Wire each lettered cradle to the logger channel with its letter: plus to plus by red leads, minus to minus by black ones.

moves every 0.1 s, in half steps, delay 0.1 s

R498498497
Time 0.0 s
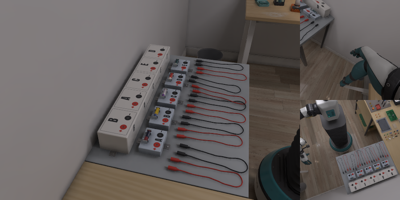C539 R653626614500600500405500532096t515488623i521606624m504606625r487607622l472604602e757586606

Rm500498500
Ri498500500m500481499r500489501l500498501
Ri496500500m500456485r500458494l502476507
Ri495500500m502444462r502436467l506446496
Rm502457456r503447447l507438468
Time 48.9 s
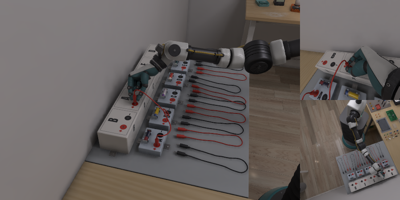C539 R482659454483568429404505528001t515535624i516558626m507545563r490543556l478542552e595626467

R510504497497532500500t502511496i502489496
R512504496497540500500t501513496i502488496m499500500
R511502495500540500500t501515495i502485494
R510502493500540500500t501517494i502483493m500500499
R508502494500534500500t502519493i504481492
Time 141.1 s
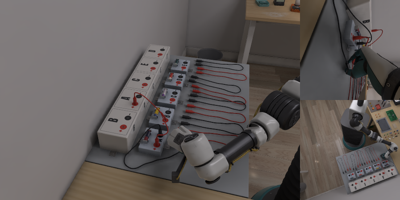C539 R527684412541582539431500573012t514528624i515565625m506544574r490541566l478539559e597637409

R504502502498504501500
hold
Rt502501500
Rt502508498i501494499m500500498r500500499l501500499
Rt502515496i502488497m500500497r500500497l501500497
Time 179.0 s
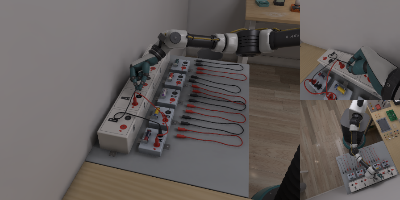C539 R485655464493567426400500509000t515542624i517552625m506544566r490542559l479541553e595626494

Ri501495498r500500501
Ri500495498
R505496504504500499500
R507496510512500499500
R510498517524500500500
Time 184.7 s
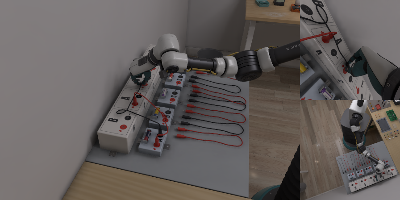C539 R487661481500594535400500499001t515535624i516558626m507544568r491540561l479539554e588637469

R502490499i501491497m500500497r500500497
R502484499t501508498m500500497r499501498l500501499
R503472498496500501500
R505460496486500501500
R506460495471500501500r500501499l500501499
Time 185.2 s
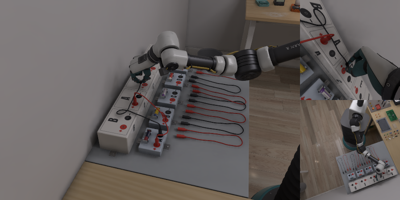C539 R487657480500595531400500499001t515534624i516557626m507544564r490541558l479541552e587635471

R508474494456500500500
R509488491446500500500t501510497m500501499r500501499
R507492490440502499500t502511496i502489496r500501499
R507494490440502499500t502513496i502488496
R507496490438502500500t502514496i502486495r500501499
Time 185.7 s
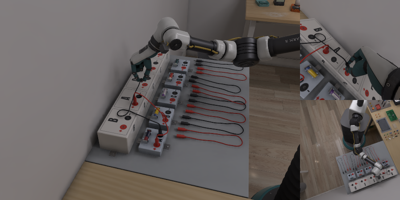C539 R488654476500598480400500500001t515535624i516557626m507545563r490542557l478541552e590628485

R507498490440502499500t502516495i502484494
R507498490440502499500t503517494i503482493
R505500486440502499500t502517494
R503502483443504499500m500500499
R496504478453504499500
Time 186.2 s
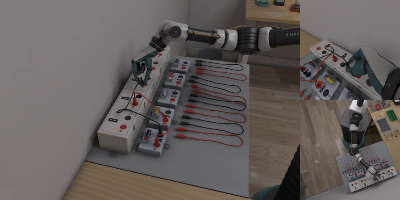C539 R488654471500575434400502502001t515535624i517557626m507545563r490543556l478541551e594623494

R490506473473502500500t502514495i502485494l500501499
R489504471t502509497i501490496
R492500476t502507498i500492497
R498498487m500500501
R501496494l501499501
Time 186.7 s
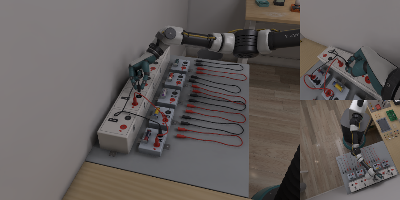C539 R485655465500570429400502502002t516535624i516558626m507545563r490543556l478542551e591624489

hold
hold
hold
R506504501495500506500
R507510503489500513500
R507512503493500510500
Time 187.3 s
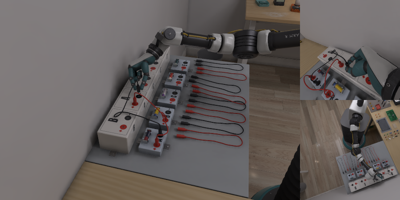C539 R485657466497567426400498502002t516535624i516558626m507545563r490543556l479541551e592625490

R506506501
R506504498
R505502496
hold
hold
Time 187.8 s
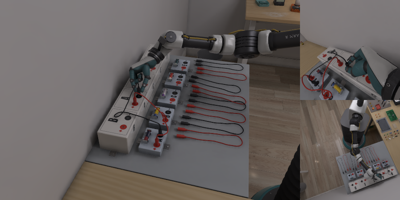C539 R485659466496567425400496502002t516535624i516558626m507545563r490543556l479541551e592626490

Rt500508498
R504496499
hold
R506498501500508500500t500511497i502490497
R507502500499524498500t500512496i502489496
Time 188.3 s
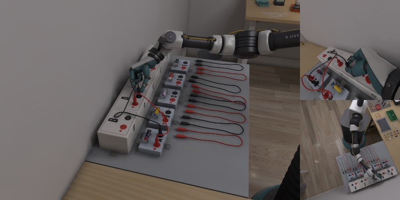C539 R485659466496567425400497503002t516535625i516557626m507545563r490543556l479541551e593626491

R510502500498534497500t500513496i502487496
R512502499499538498500t500515495i502485494
R510502497500540500500t501517494i503482493m500500499
R510502493500540500500t501519493i504480492
Rt501521492i504478491l500501499
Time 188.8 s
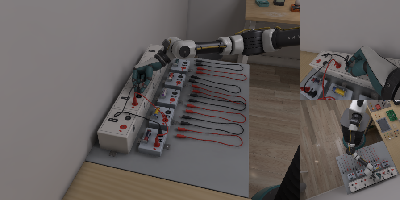C539 R486660466472566431407498536001t516536624i518557626m507545563r490543556l479541551e604630501

R500502497500494500500t501523490i503476489
R496502501500470500500
R494502502500462500500t502523491
R496502501500460500500
R496502498500462500500
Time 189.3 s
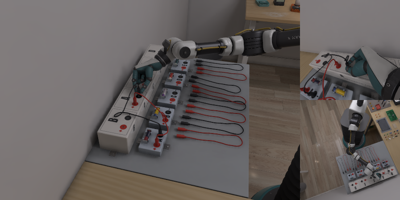C539 R485660466484566427402498520000t516536624i516557626m507545562r490543556l478542551e598628496

R499502496500468500500
R503502493500480500500
hold
hold
hold
